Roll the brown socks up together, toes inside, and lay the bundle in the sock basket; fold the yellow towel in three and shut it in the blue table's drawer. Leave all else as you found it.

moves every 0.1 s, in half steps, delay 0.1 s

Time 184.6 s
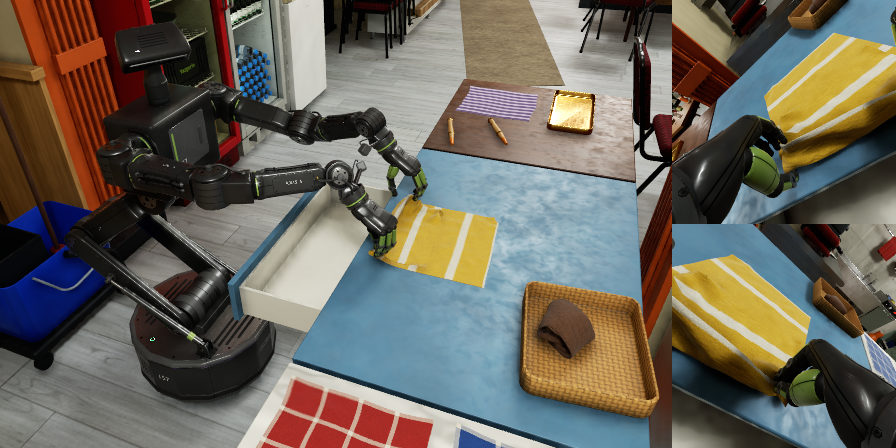C536 R525711521501600500592499462000t515540625i522551626m505550625r488547622l472549609e426665520 L543705571501600500408501538043t515479624i520420624m504422624r487427621l473425609e472682635

L493486502i500506501m500502501
L496494501i500506501m500503501
Lm500504500
hold
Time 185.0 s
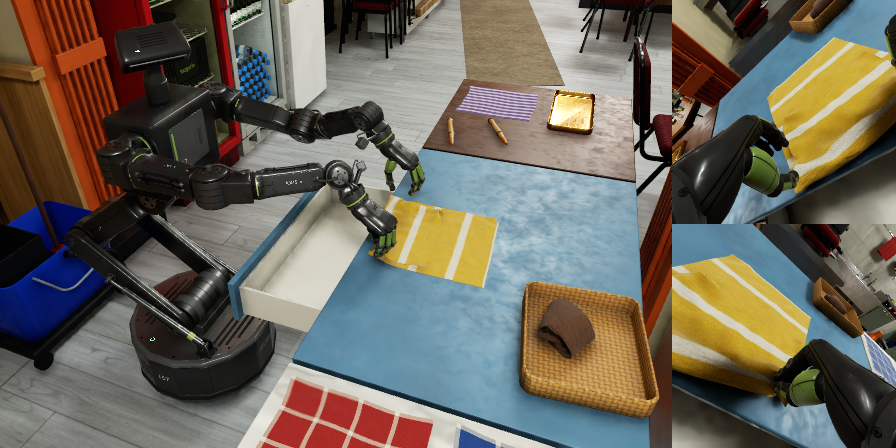C536 R525711521501600500592499462000t515540625i522551626m505550625r488547622l472549609e426665520 L542702572501600500408501538039t515479624i520426625m504424625r487427621l473425609e472682635

Li501500500
L498498501i501501500r500501500l500501500
L491506502499498498500t500494499i500504499m500502499
L482516506496498493500t499500500i500501500m499500500
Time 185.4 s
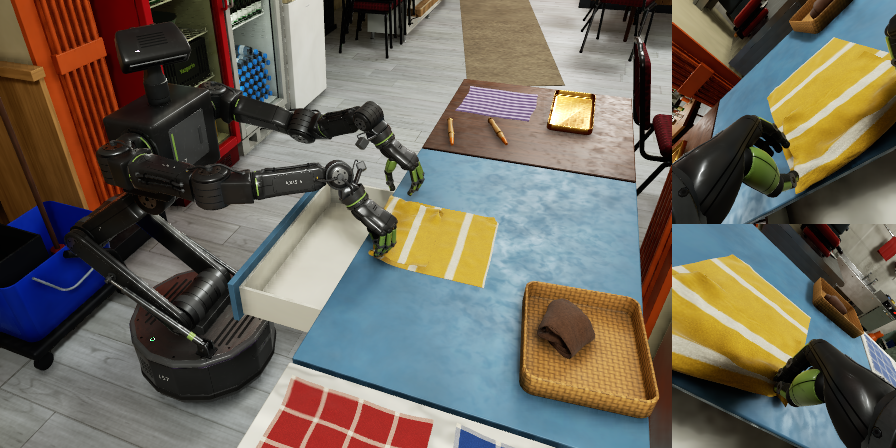C536 R525711521501600500592499462000t515540625i522551626m505550625r488547622l472549609e426665520 L542702572501600500408501538036t515479624i521428625m504427625r487427621l473426609e472682635

L475526508496500491500t500493499i500504499m500502500
L475532510496500491500t500502500i500498500
L480530505496500493500m500501500
L491526502t500503501
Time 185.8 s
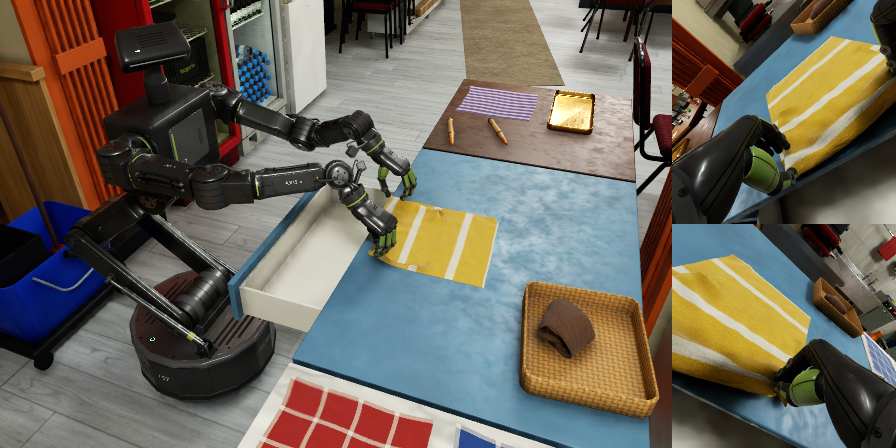C536 R525711521501600500592499462000t515540625i522551626m505550625r488547622l472549609e426665520 L538708573508600497408508537031t515476624i521430625m504429625r487428621l473426609e472692641

L498518501
L500514502
hold
hold
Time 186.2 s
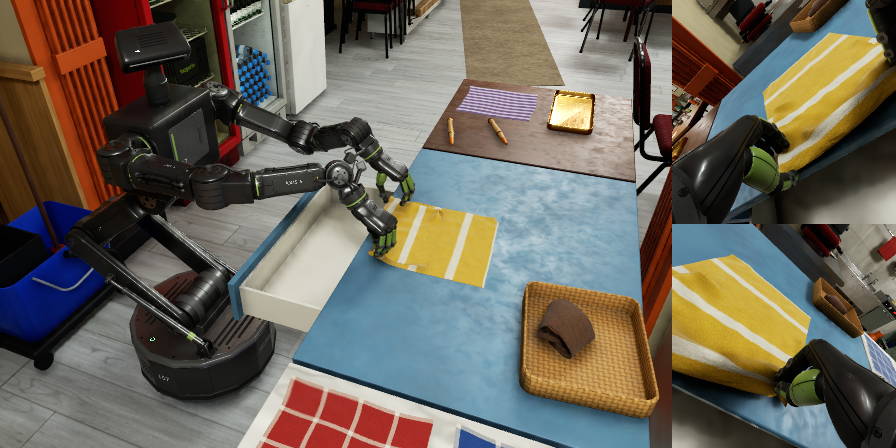C536 R525711521501600500592499462000t515540625i522551626m505550625r488547622l472549609e426665520 L538712573508600496408509537034t515478625i521429625m504429625r487428621l473426609e471696643

hold
L498498500
L498502500
L498504500
L498506501
hold
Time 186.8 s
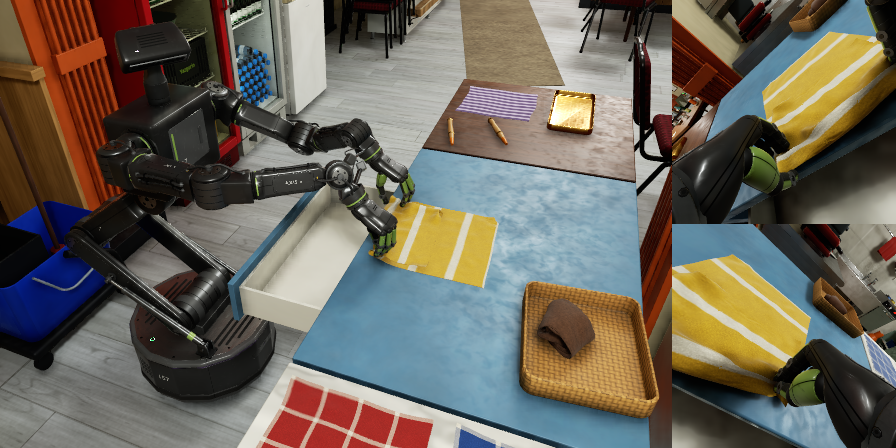C536 R525711521501600500592499462000t515540625i522551626m505550625r488547622l472549609e426665520 L537713573508600496408509537034t515478625i521429625m504429625r487428621l473426609e471696643

hold
L500504500t500494500i500504501m500504501r500504500l500504500
L502504500
L502506500i500505500m500505500r500504500l500504500
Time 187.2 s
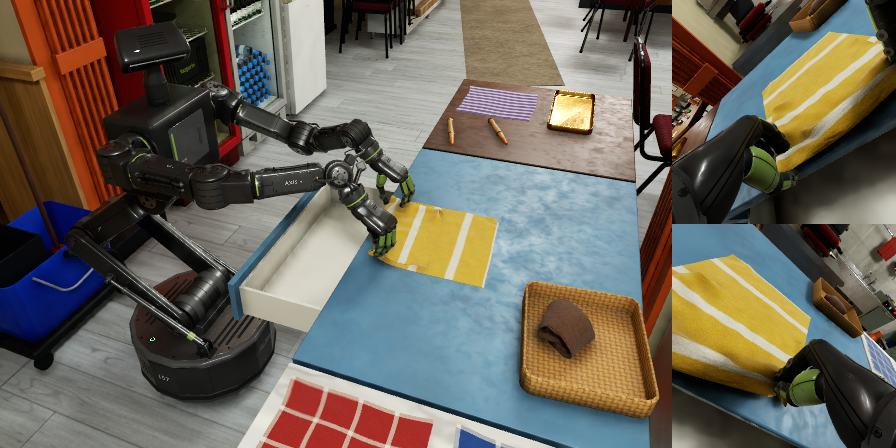C536 R525711521501600500592499462000t515540625i522551626m505550625r488547622l472549609e426665520 L538713573509600496408510537031t515476625i521430626m504430625r487430621l473428609e471697643

L504508499t500499500i500507500m500506500r500504500l500505500
L504508499i500507500m500506500r500504500l500505500
L504506499i500506500m500505500r500504500l500505500
L504508501i500507499m500506500r500504500l500506500
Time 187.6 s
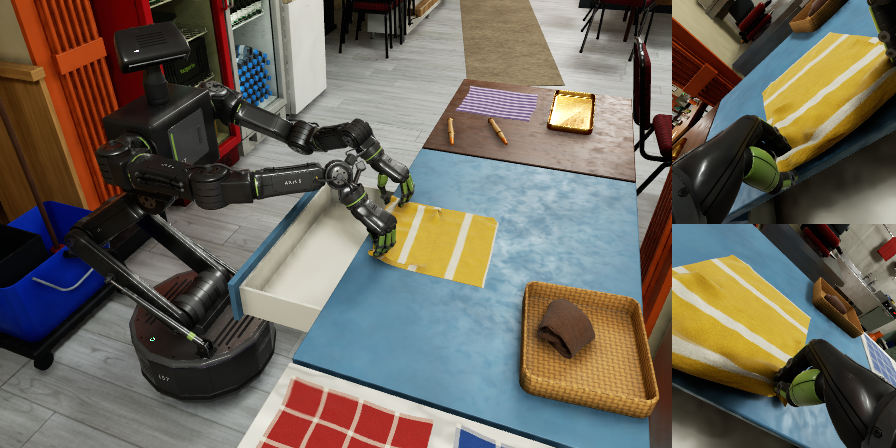C536 R525711521501600500592499462000t515540625i522551626m505550625r488547622l472549609e426665520 L538713573508600496408509537027t514478625i521436626m504436626r487434621l472433609e471696642

L504508501i500507499m500505500r500504500l500506500
L504506499i500506500m500505500r500504500l500506500
L504506499i500505500m500505500r500504500l500506500
L504506499i500506500m500505500r500504500l500506500
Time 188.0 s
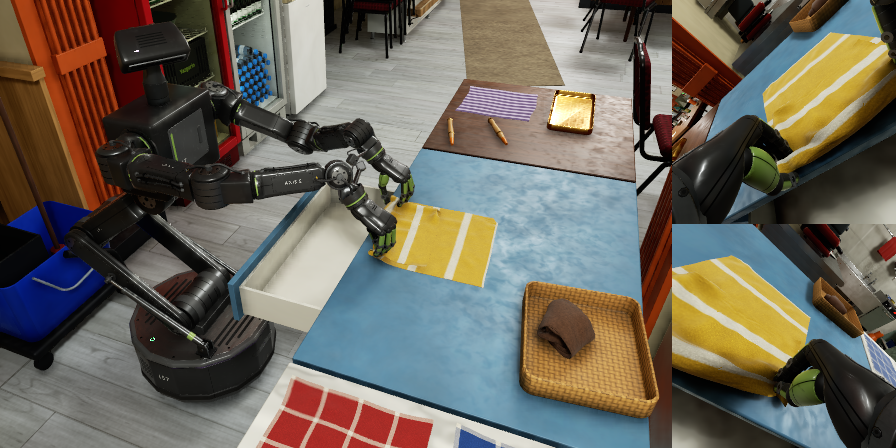C536 R525711521501600500592499462000t515540625i522551626m505550625r488547622l472549609e426665520 L539713572508600496408509537023t514481625i521444626m504443625r487440621l472441610e471695641

L504506499i500507499m500505500r500504500l500506500
L504506499i500507499m500505500r500505500l500506500
L504506499m500505500r500505500l501505500
L506506500m500505500r500505500
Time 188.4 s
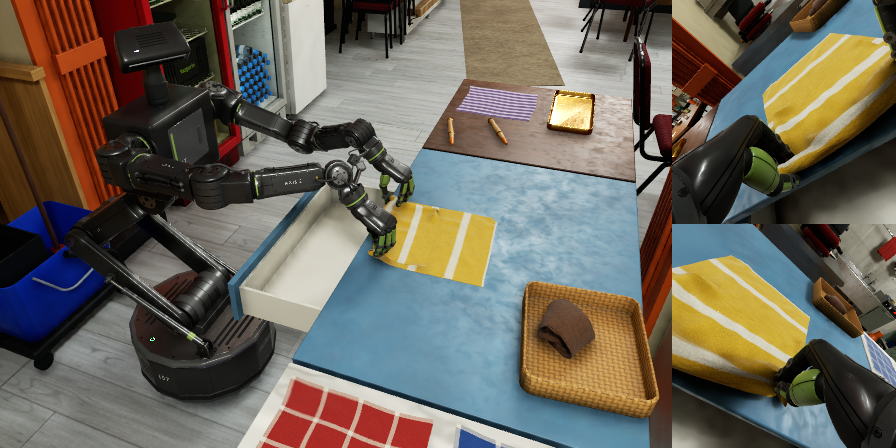C536 R525711521501600500592499462000t515540625i522551626m505550625r488547622l472549609e426665520 L540713572508600496408509537019t514484626i521451625m504449625r487445621l472448610e471694641

L504506501t502478496i500504498m500501499r500507500
Lt504459489i499512495m501505497
Lt506445479i497518490m501509495
Lt507443475i498516490m501509495
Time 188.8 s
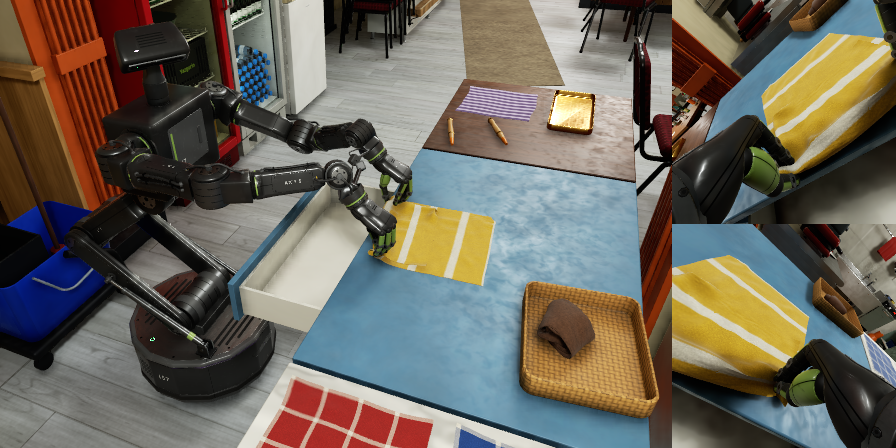C536 R525711521501600500592499462000t515540625i522551626m505550625r488547622l472549609e426665520 L540713572508600496408508537013t514483626i520459622m504453624r487452622l473451610e471694640

Lt507445475m501506497
Lt507445475m501504499
Lm501505499
Lt508445474
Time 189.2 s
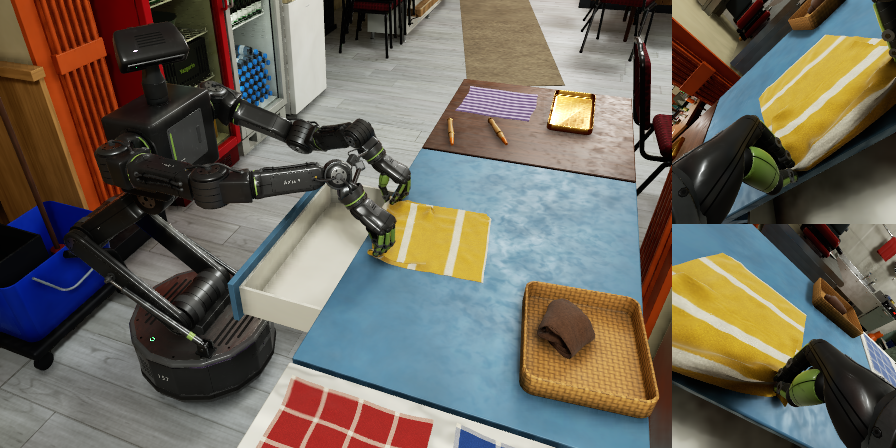C536 R524711521501600500592499462000t515540625i522551626m505550625r488547622l472549609e426665520 L539713572507600497407507537001t513478625i519464619m505460621r487453621l473451610e471694640

Lt508444474
hold
L510502500
L506502501
L501504502
L497504505
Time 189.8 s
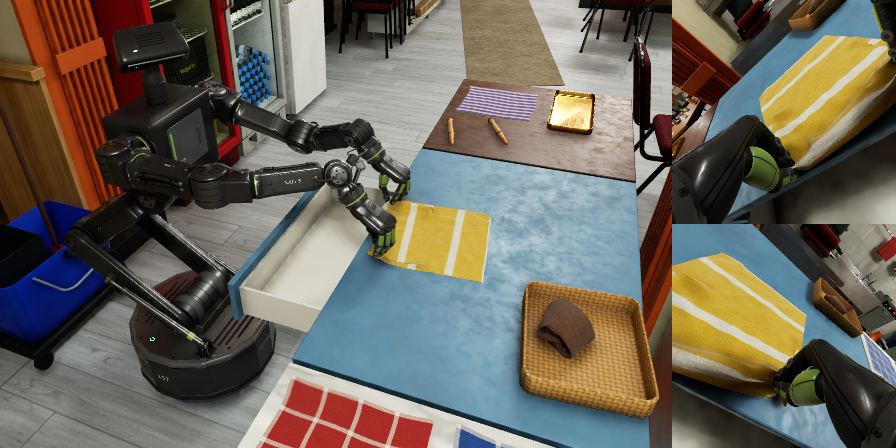C536 R525711521501600500592499462000t515540625i522551626m505550625r488547622l472549609e426665520 L539713572507600497408508537000t514477626i520463620m505461621r487453621l473451610e471695641

L494504507m501504497
L490504506
L490504506
hold
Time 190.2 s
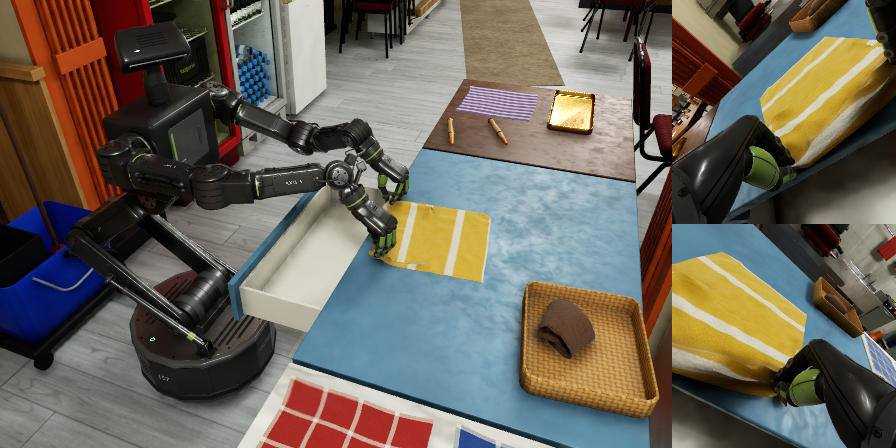C536 R525712521501600500592499462000t515540625i522551626m505549625r488547622l472549609e426665520 L538713573508600496408509537000t514474626i520461621m504459622r487453621l473451610e471696642

hold
hold
R496490501499500498500 L499498504
R493482502e492486492 L501488502
